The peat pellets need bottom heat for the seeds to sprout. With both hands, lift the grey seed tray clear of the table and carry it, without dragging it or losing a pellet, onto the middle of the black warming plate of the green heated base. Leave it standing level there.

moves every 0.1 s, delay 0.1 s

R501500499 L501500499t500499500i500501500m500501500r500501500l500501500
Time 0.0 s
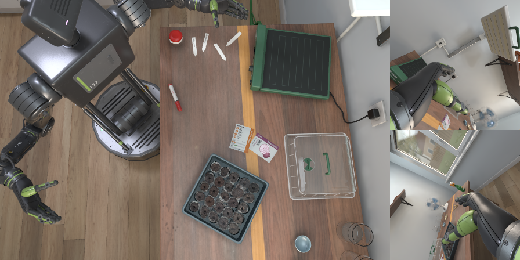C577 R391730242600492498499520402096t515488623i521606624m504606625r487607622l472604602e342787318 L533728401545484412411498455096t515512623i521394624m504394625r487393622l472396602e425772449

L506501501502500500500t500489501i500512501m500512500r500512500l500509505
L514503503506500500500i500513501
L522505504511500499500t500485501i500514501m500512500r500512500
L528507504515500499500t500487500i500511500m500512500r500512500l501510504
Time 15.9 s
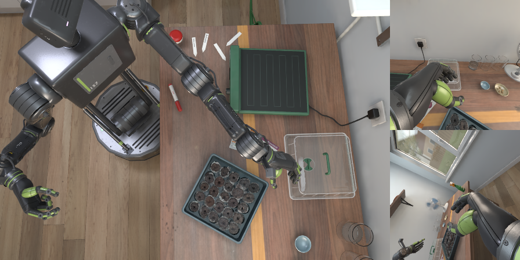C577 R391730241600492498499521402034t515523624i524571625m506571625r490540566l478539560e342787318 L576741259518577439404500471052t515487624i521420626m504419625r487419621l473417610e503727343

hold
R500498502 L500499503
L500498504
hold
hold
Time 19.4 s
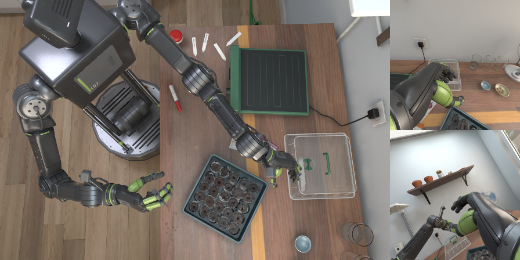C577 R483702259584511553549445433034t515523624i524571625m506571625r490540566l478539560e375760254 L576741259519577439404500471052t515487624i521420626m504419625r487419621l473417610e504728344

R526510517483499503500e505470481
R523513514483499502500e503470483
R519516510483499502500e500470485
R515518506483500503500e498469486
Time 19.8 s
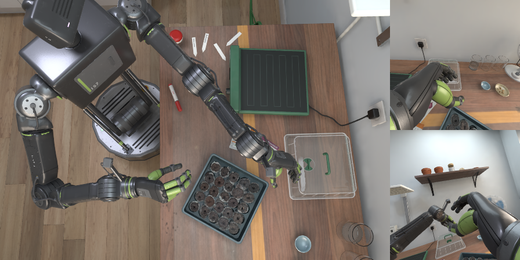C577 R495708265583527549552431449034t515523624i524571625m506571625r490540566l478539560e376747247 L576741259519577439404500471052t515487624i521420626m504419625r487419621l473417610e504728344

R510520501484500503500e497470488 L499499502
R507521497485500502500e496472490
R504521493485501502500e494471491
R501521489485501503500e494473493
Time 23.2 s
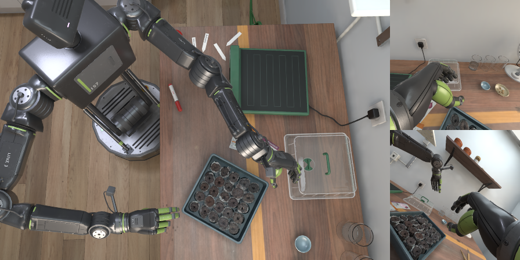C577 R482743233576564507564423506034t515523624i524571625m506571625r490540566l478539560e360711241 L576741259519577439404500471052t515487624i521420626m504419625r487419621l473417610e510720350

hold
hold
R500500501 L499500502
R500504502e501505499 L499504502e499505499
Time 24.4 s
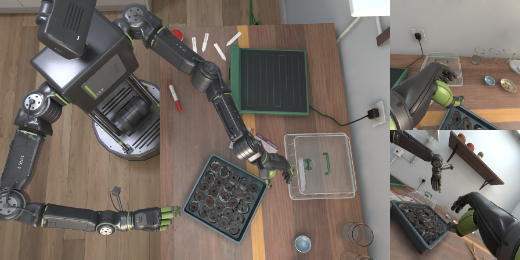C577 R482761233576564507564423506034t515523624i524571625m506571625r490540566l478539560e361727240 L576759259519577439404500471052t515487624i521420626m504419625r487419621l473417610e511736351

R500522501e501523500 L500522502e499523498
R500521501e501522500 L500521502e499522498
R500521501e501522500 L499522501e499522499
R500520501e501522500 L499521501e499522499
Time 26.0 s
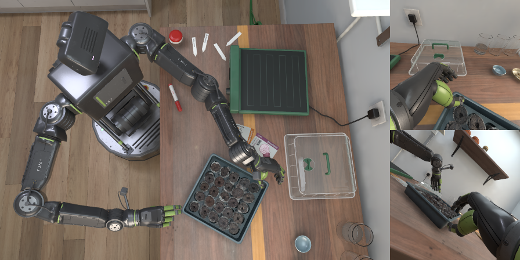C577 R482787233576564507564423506034t515523624i524571625m506571625r490540566l478539560e360755240 L576785259519577439404500471052t515487624i521420626m504419625r487419621l473417610e510763350

R506506502 L498509503t500488500i500512500m500512500r500512500l499510500
R507508502 L498512503t500488500i500513500m500512500r500512500l500510500
R508507502 L498511503t500490500i500507500r500505500l500510500
R507507502500501500500 L498510503t500497500i500504500m500505500r500505500l500504500
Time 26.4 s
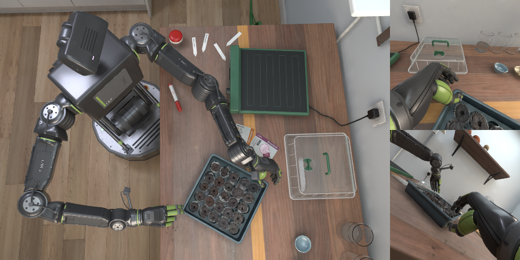C577 R485791233576564507564423505034t515523624i524571625m506571625r490540566l478539560e363757240 L575789260519577439404500471028t515475625i521433626m504431625r487431621l473428610e511767352

R507506501 L498511503499501500500m500500501l500504500
R507507501 L498510502t500495499i500505499m500502500
R508507502 L499510502500500500500t500499500i500501500m501500500
R508506502 L500510501t500499500m500502500
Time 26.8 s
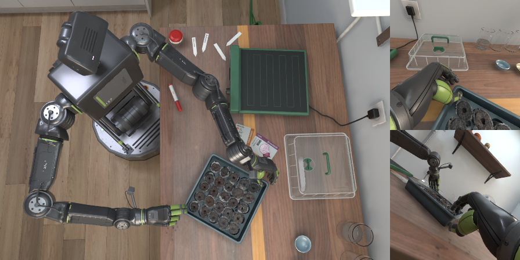C577 R489794233576564506564423505034t515523624i524571625m506571625r490540566l478539560e367760240 L574794260518576438404500471021t515471624i521437625m504433625r487434621l473432610e512770353

R508506502 L500510501i500498500
R506504502 L500509501
R505502501499500500500 L500506502
R503501501 L499502502
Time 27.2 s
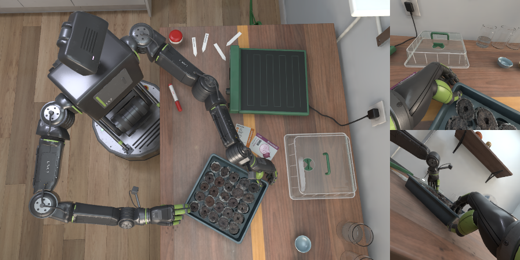C577 R491796233576564506564423505034t515523624i524571625m506571625r490540566l478539560e370762240 L574798260518577438404500472023t515472624i521435625m504435626r487434621l473432610e511772353

hold
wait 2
Rt500505500i500495500m500495500 Li500505500m500506500r500504500l500506500
L500499501
Rt500505500i500495500m500495500 Li500505500m500506500r500505500l500506499
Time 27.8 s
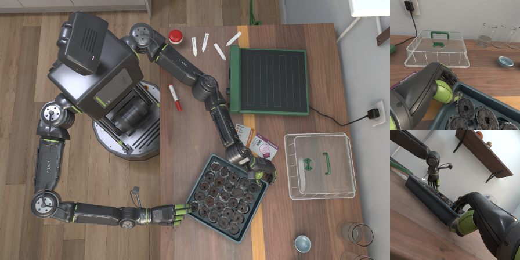C577 R492796233576564506564423505030t515525624i524569625m506569625r490540566l478539560e370762240 L574798260518577438404500471020t516472624i521437625m504437626r487436621l473435610e511772353

Rt500504500i500495500m500495500 Li500505500m500506500r500505500l500506499
Rt500504500i500495500m500495500 Li500505500m500506500r500505500l500506500
Rt500504500i500495500m500495500 Li500505500m500506500r500505500
Rt500504500i500495500m500495500 Li500506500m500506500r500505500l500505500
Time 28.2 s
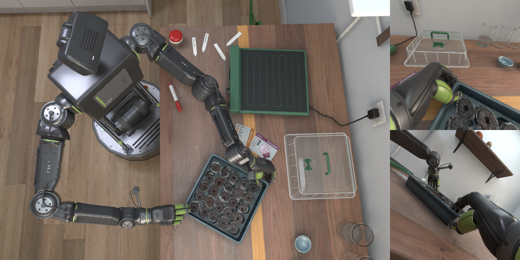C577 R492796233576564506564423505018t515530624i524563625m506563625r490540566l478539560e370762240 L574798260518577438404500471014t516472625i521443626m504445626r487442621l473442609e511772353

Rt500502500i500499500m500495500 Li500506500r500505500l500504500
Rt500499500m500495500 Lt500494499i500502499m500501499r500508500l500506500
Rm500495500 Lt501482495i499507496m501503497
Rm500495500 Lt502475492i499510495m501504497
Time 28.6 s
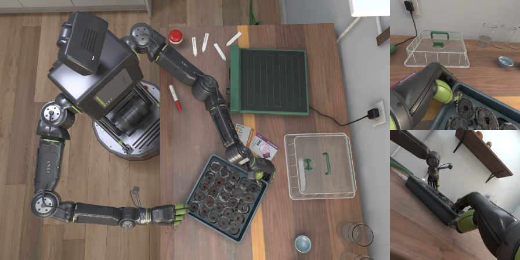C577 R492796233576564506564423505015t515530625i524563626m506557625r490540566l478539560e370762240 L574799260518577438404500471008t516471624i521447626m504449625r487449622l472448610e511772353

Rm500494500 L500499502t501481494i499509496
Rt501507498i499495499m499496498 Lt500483494i499511495m500504498
Rt502521493i498489496m499491494r500500498l501500498 Lt500481492i499514493m500505497
Rt504532487i497483494m498486491r500500497l501500497 Lt501477490i499516492m500506497
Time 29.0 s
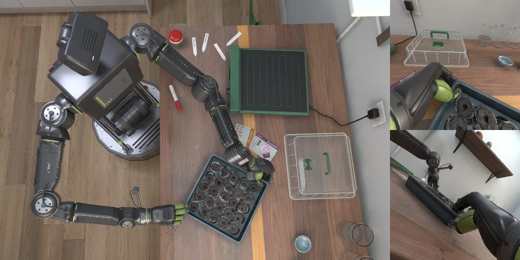C577 R492796233576564506564423505011t515532624i524562626m506554626r490540566l478539560e370762240 L574799260518577438404500471000t517463622i520448624m504452623r487452621l473450609e511772353

R499499501t505537482i497480492m498482489 Lt501474488i499517492m501506497
Rm499482489r500500497l501500497 Lt501471485i498518490m501506496
Ri498481492m502481489r500500497
Rt504533483i498480491l500500498 Lt501472486m500507496
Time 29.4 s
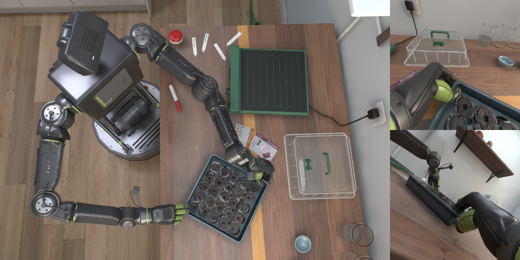C577 R492797233576565506565424505005t515536623i522560625m507553625r490540562l479539556e370762240 L574799260519577439404500471000t517462622i521449624m505452623r487452621l473450609e511772353

Rm498483489r500500497l500500498 L501497502
hold
Rr500501497l500501498 L500497502
hold
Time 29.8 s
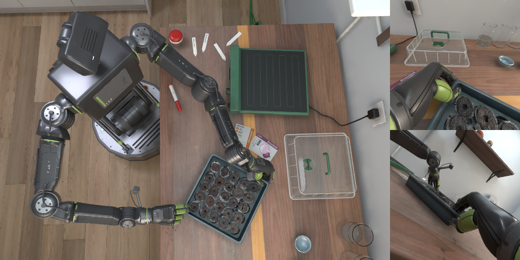C577 R492797233576565506565424505005t515536623i523560625m506553625r490540560l479539554e370762240 L574799260519577439404500471000t518462622i521449624m506452623r487452621l473450609e511772353

hold
R499495500r499501498l500501498 L501494502t500473487i498518491m499508495
R499491500500500499500 L501491502
R499487500 L500486502500501500500
R499481501501500499500i497481492r500502499l500501499 L500482502501501500500
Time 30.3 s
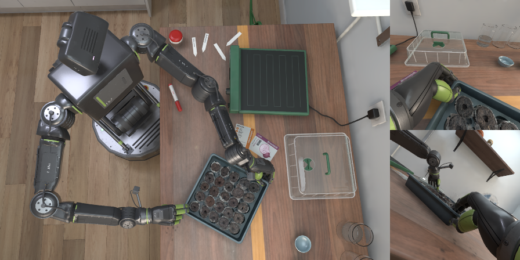C577 R492796233575566507566425504005t515536623i523560625m506553625r490541556l478541551e370760239 L574798260519577439404500471000t517461622i521448624m503453622r487452621l473450609e511772353

R498477501 L500479502501501501500
R498475500501500499500 L500477503501501501500
R499474500502500499500 L501475503502501501500t499474487
R499474501502500499500t505534483i499480492m499482490 L501476503
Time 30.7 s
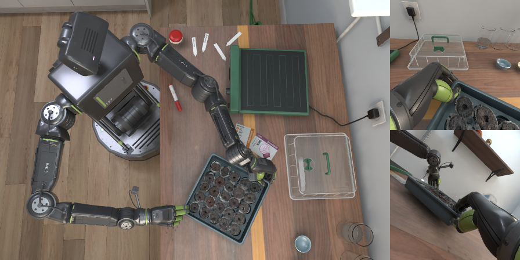C577 R492789233574566508566425502004t514537623i521559624m506552624r490543556l478542551e369755239 L573791260518579441404500471000t517461622i521449624m503453622r487452621l473450609e510767351

R499477501 L501478502501501500500
R499482500501500499500 L500483502501501500500
R499488500 L500489503
hold
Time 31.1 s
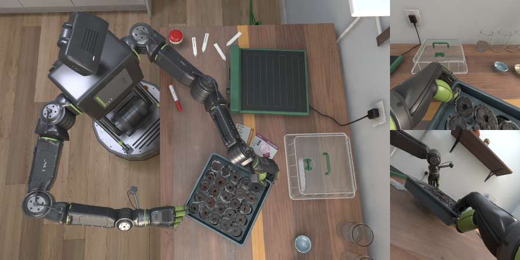C577 R492783233574567509567426500003t515537623i521558625m506551625r490543556l478542551e369750240 L573785260517580443404500471000t517461622i521449624m503453622r487452621l473450609e510763349

hold
R501488504500499498500 L502490507t499474487m502508495
R503484508t502533483m499483489 L504485512500500500500
R507484515500498498500 L507485521500499500500e512496516
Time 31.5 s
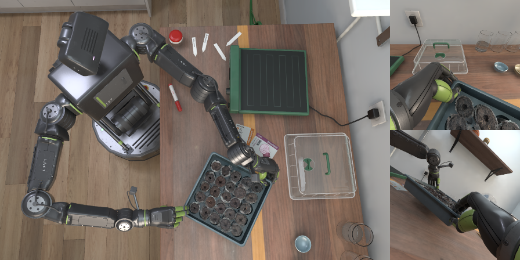C577 R492781234574567510567426501002t515537623i521558625m506551625r490543556l478542551e370749240 L574783261517580443404500471000t517462622i521449624m505452623r487452621l473450609e511762351

R511487522499497498500 L510489530499498500500
R515489530499496498500 L514493540499498500500t497473487m497508495
R518492534500496499500 L516495546499498501500
R519494536500496499500 L516496549499497501500
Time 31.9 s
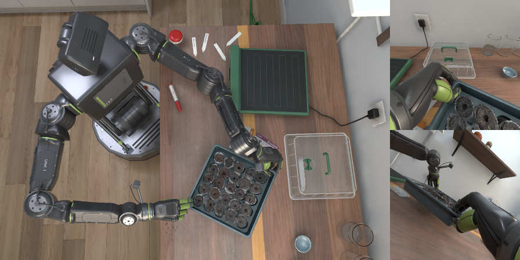C577 R498779244574567513567426504002t515537623i521558625m506551625r490543556l478542551e374751240 L578781274520580444406500467000t517462622i521449624m505453622r487452621l473450609e519766364

R519495536500496498500 L516496550500497500500m502508495
R519495536500496498500 L516496549500497500500
R520494536500495498500 L516496549500497500500e512502538
R520494536499495498500 L516496549500497500500
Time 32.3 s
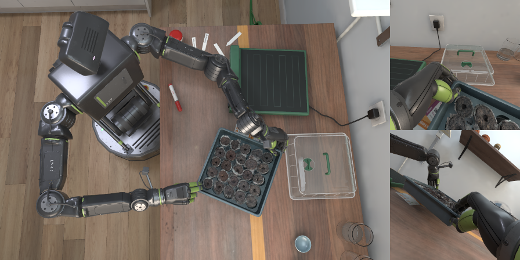C577 R507778259572567517567426507002t515537623i521558625m506551625r490543556l478542551e383757240 L585781294523580445408499461000t516462622i521449624m503454622r487452621l473450609e524769381

R519494536499496498500 L516496548500497500500
R519494535500496498500 L515496548500497500500
R519495535500496498500 L515496548500496500500
R520495536500496498500 L515496548500496500500
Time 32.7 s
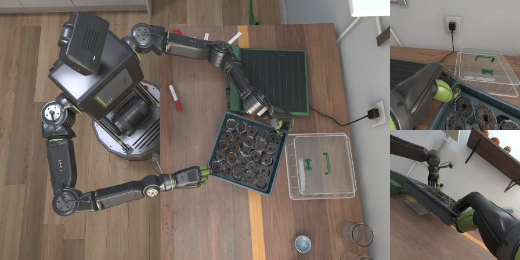C577 R515778273571567521567426511002t515537623i521558625m506551625r490543556l478542551e391761241 L591781312525580446410499457000t516462622i521449624m503454622r487452621l473450609e526771392

R520495535500495498500t501533483 L515496548499497500500
R520494536500495498500 L514496548500497500500e499497534
R519494536500496498500 L514496548500497500500e498495533
R519494536500496498500 L514495548500497500500t497474487m502509494
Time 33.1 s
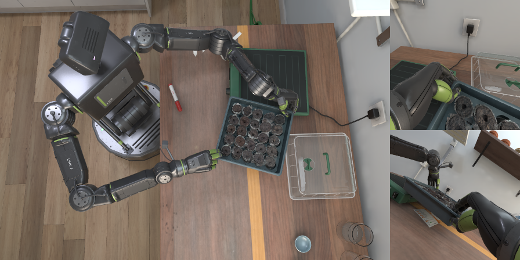C577 R525778290569567525566426516002t515537623i521558625m506551625r490543556l478542551e407766247 L599781334529580448413499450000t516462622i521449624m503454622r487452621l473450609e526771411

R520495535500496498500 L514496547500497500500
R520495536500495498500 L514496548500496500500
R520495536500495498500 L514496548500496500500
R520494536500496498500 L513496547500497500500
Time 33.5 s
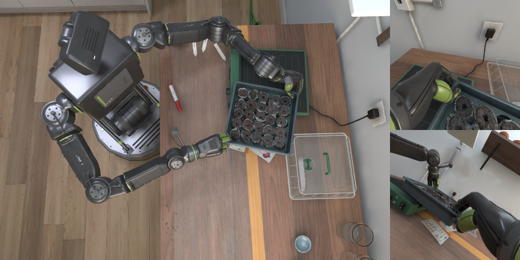C577 R535778306568567530565426520002t514537623i521558625m506551625r490543556l478542551e420767255 L606781354532580449416498445000t516462622i521449624m505453622r487452621l473450609e523770423

R520495536500496498500 L513496547500497500500
R520495536500495498500 L513496547500496500500
R520495536500495499500 L513497547500496500500e491493522
R520495536500496499500 L513497547500497500500e492491520
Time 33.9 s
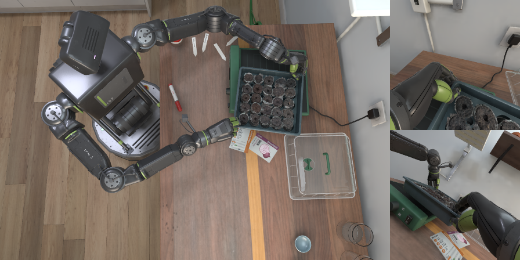C577 R544778322566568534563426524002t514537623i521558625m506551625r490543556l478542551e432764265 L612781375535580451420498440000t516462622i521449624m505453622r487452621l473450609e520767432

R520495536501496498500 L513496547500497500500
R520495536501495498500 L513497547500496500500
R520495535500495499500 L512497546500496500500
R518496530500496498500 L510498541500497499500
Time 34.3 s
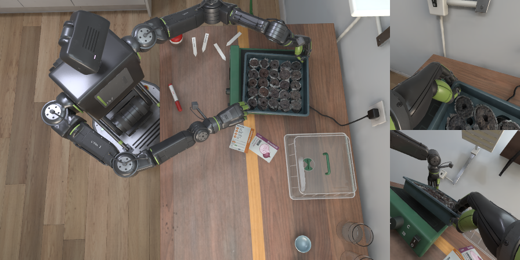C577 R554778338563568538562427528002t514537623i521558625m506551625r490543556l478542551e443757280 L618782395537580454424498435000t516462622i521449623m505453622r487452621l473450609e517765439

R514498524500497498500 L508500533500498499500
R509501517t500533483 L505503523500499500500
R505502510 L503504514i498516492
R501501504501499499500 L500502507500500500500
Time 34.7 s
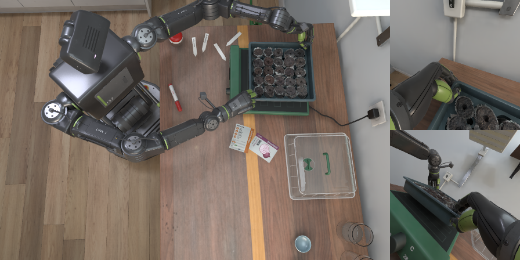C577 R560780348562568540561427530002t514537623i521558625m506551625r490543556l478542551e448755291 L622784407539580454426498433000t516462622i521449624m505453622r487452621l473450609e515764441

hold
hold
R497496499 L498497500i497515493
hold
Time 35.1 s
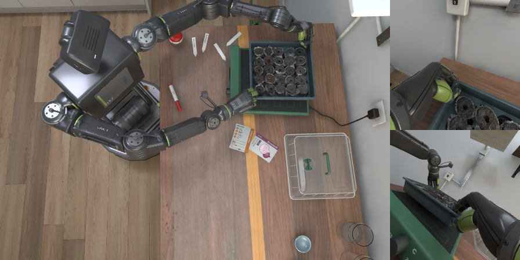C577 R561781349562568540561427530002t514537623i521558625m506551625r490543556l478542551e448755292 L623785408539580455427498432000t517462622i523449624m505453622r487452621l473450609e515764441

R497497499 L498498500501501500500
R494501496502500500500 L496502496502501501500t498474488i501517491
R491507493503501501500 L494508492503501503500
R491511492503501501500 L494513491502501503500
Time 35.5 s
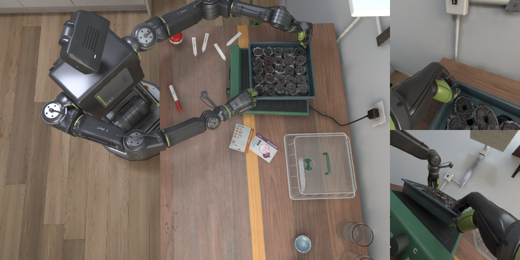C577 R560782348561568541562427529002t513538623i521558625m506551625r490543556l478542551e447757289 L622786408538581456426498432000t515462622i519450624m505453622r487452621l473450609e515765441

R493512494502500501500 L495514494502501502500t497473487i499515492
R495511497 L497512497
R496509499 L498510499
R497506499 L498508499
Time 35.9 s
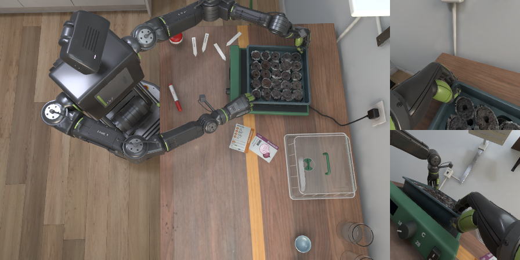C577 R558789346560568542564428527002t514538623i521558625m506551625r490543556l478542551e447762288 L621792406536583457426497433000t516463622i521450623m505453622r487452621l473450609e515766441

R498504499 L498510500
R499504499t500531484i499479490 L499510500
hold
Rt500530485i500477489
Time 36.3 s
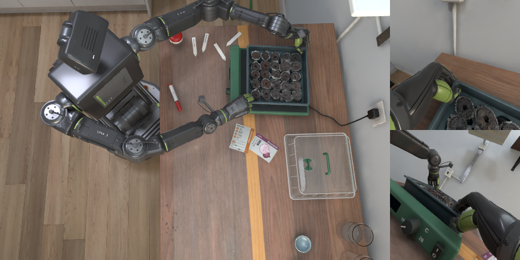C577 R558790346560568542563427527001t513539622i517558624m506552625r490543556l478542551e447763289 L621792405536583457426498433000t517462622i521450623m505453622r487452621l473450609e515766441

Rt501529485i503476488
R500504498t500522490i503478490m500486492 Lt497480492i499511495m500508495
R500502499t498508497i499493497m500495497 Lt498493498i500504499m500503499
R499501499t498499500i497500500m500501500 L500509500t500501500i500499500m500499500r500499500l500499500
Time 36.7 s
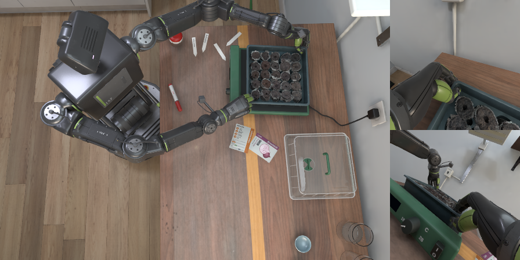C577 R558790346560568542563427527001t514539622i519558625m505552625r490543556l478542551e447762289 L621792405536583457426498433000t517463622i521450624m504454622r487452621l473450609e515766441

R500499498t499497500i497503500m500503500 Lt499503500i500497500m501496501r500496500l500496500
R500497499t499495500i497504500m499504500 L501508500t498505500i500495500m500494501r500494500l500495500
R500496499t500486501i500514500m500517499r500498504l500498504 L501506500t496518501i500481501m501478502r499475501l500476500
R500495499t501485501i503511500m501515499r500499504l500499503 L500505500t494533501i500471502m501467503r500471501l499472501
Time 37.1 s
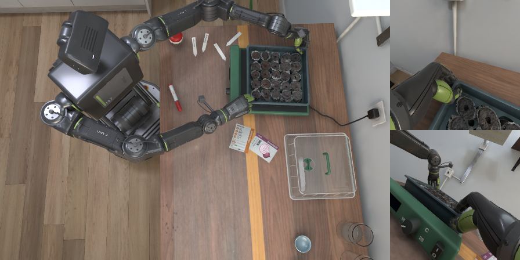C577 R558789346560568542563427527009t513535623i516562625m504556625r490543556l478542551e447762288 L621793406536583457426497433004t520467622i521446624m505449623r487448621l473445609e515766441

R499495500t502489501i505505500m502511500r500498507l501498506 L500504499t493537500i500474501m500471502
R498495500t501497501l501500503 L499503497t492538499i500484500m499482501r501489499l500484499
R495492497t501500501i503498501r500500504l500500503 L498500495t491533497r501492499
R491488495i503499500r500500502l500500502 L498494496
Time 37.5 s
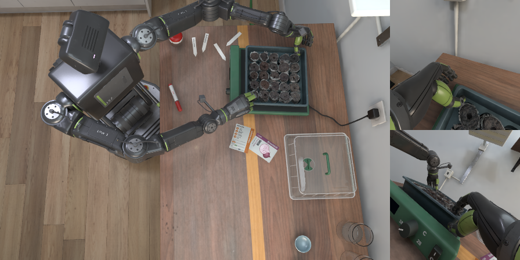C577 R558787346560568542563427527033t514522624i521570625m506570625r490540563l479540556e446761287 L622792408536583457426497432060t519493623i521417625m505417625r487421622l472416610e516766440

R487482492t501503500r500500502 L499487496t494519497i500499500
R483479489r500500502 L500478500t497503499
R476477483500502500500r500500502l500500501 L499470500t499496501
R470479477501504500500 L498466500t500490502
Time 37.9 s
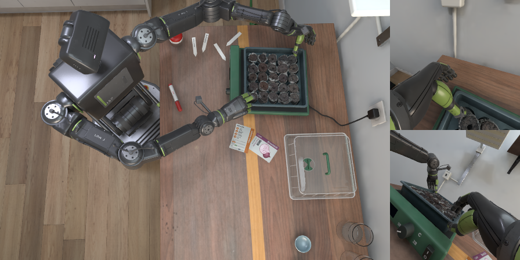C577 R552780342561568542563427527031t515524624i523569625m506570625r490541565l478540558e441760276 L622786407535583457426497433080t511511621i521416625m504416625r488415622l472413609e517765438

R468483472501506500500 L498471500t503484503
R468486470500507500500l501499501 L499479500t504485502
R467487470500508499500 L499489500t503489501
R467487471500507499500
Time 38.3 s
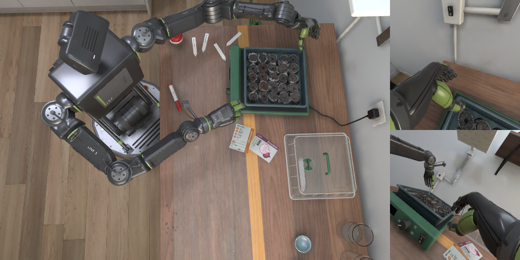C577 R541774331564568537565427521031t515524624i523569625m506570625r490541566l478540559e432768266 L622776407535583457426497433066t513497624i521416625m504416625r488415622l472413609e519763435

R468488471500507500500
R468488470500507500500 L499498500
R468488470501507500500
R467488470500507500500
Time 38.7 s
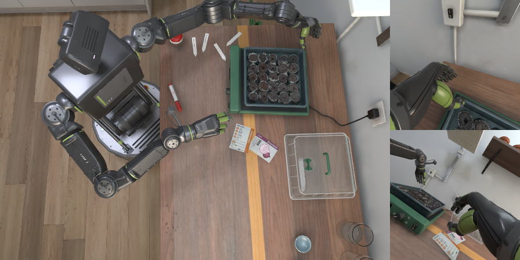C577 R525768315568567528567427513031t515524624i523569625m506570625r490540566l479539560e416774253 L622775407535583457426497433061t515492624i521416625m504416625r488415622l472413609e519763435

R467488470500507500500
R469488471500507500500
R475490476500506501500
R481493483500504501500
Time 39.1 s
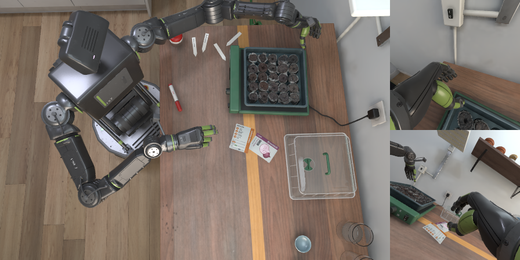C577 R512764302571567521568427506031t515524624i523569625m506570625r490540566l479539560e403773247 L622775407535583457426497433061t515492624i521416625m504416625r488415622l472413609e519763435

R490496492500502500500
hold
R499499500
hold
